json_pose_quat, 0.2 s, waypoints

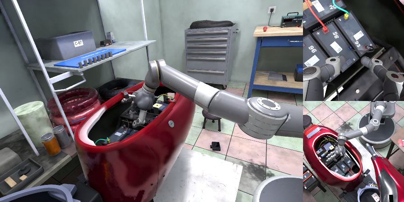R 780 -455 213, 48 -18 -86, 8 -97 25, 32, tips 0 -29 176, 30 125 157, 0 27 178, -30 125 157. Camera 805 243 666, -16 -87 -47, -97 23 -11
{"arm": {"position": [0.780, -0.455, 0.213], "rotation": [0.110, 0.962, 0.071, 0.241], "gripper": 0.032, "thumb": [0.000, -0.029, 0.176], "index": [0.030, 0.125, 0.157], "middle": [0.000, 0.027, 0.178], "ring": [-0.030, 0.125, 0.157]}}

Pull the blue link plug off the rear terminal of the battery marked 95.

{"arm": {"position": [0.758, -0.455, 0.254], "rotation": [0.083, 0.963, 0.064, 0.247], "gripper": 0.060, "thumb": [0.000, -0.043, 0.176], "index": [0.030, 0.125, 0.158], "middle": [0.000, 0.041, 0.178], "ring": [-0.030, 0.125, 0.156]}}
